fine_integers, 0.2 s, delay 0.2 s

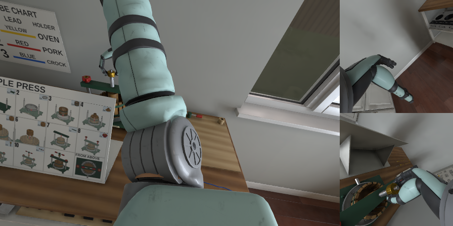R 342 -655 1051, 0 0 -100, 94 35 0, 27, tips 13 18 105, 18 60 105, 3 56 106. L 396 396 1072, 0 0 -100, -100 0 0, 81, tips 13 10 103, 18 -89 104, 3 -89 105. Base. Head -85 38. Camera 87 -87 1344, -3 -78 -62, -98 -9 17
34194,-65543,105085,-17857,-25779,1,2679,1252,1841,10450,1814,6008,10515,320,5552,10569,39563,39611,107245,22181,-22197,-29,8060,1270,1030,10332,1784,-8900,10427,347,-8949,10526,0,0,0,-14829,6628

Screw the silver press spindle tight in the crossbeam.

34140,-65535,105053,-25827,-17857,38,753,1431,4009,9822,1754,4611,10170,321,5081,10321,39519,39628,107256,22186,-22200,-11,8060,1270,1030,10332,1784,-8900,10427,347,-8949,10526,-4,-1,0,-14817,6627
